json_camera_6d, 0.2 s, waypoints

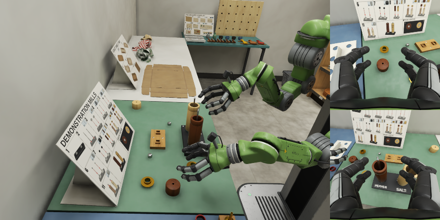R 173 -26 924, -87 49 11, -18 -52 83, 71, tips 18 -44 146, 18 43 146, -18 43 147, -18 -43 147. L 69 177 744, -87 27 42, 25 -49 83, 70, tips 18 43 146, 18 -42 147, -18 -42 146, -18 42 146. Base. Camera 1480, 5 -85 -52
{"right": {"position": [0.173, -0.026, 0.924], "rotation": [-0.466, -0.701, -0.539, -0.185, -0.519, 0.834], "gripper": 0.071, "thumb": [0.018, -0.044, 0.146], "index": [0.018, 0.043, 0.146], "middle": [-0.018, 0.043, 0.147], "ring": [-0.018, -0.043, 0.147]}, "left": {"position": [0.069, 0.177, 0.744], "rotation": [-0.431, -0.828, -0.359, 0.250, -0.492, 0.834], "gripper": 0.070, "thumb": [0.018, 0.043, 0.146], "index": [0.018, -0.042, 0.147], "middle": [-0.018, -0.042, 0.146], "ring": [-0.018, 0.042, 0.146]}, "base": [0.000, 0.000, 0.000]}

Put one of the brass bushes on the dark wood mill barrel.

{"right": {"position": [0.164, -0.076, 0.936], "rotation": [-0.460, -0.708, -0.536, -0.171, -0.522, 0.836], "gripper": 0.072, "thumb": [0.018, -0.044, 0.146], "index": [0.018, 0.044, 0.146], "middle": [-0.018, 0.044, 0.147], "ring": [-0.018, -0.043, 0.146]}, "left": {"position": [0.055, 0.215, 0.761], "rotation": [-0.442, -0.843, -0.306, 0.353, -0.477, 0.805], "gripper": 0.070, "thumb": [0.018, 0.043, 0.146], "index": [0.018, -0.042, 0.147], "middle": [-0.018, -0.043, 0.146], "ring": [-0.018, 0.043, 0.146]}, "base": [0.000, 0.000, 0.000]}
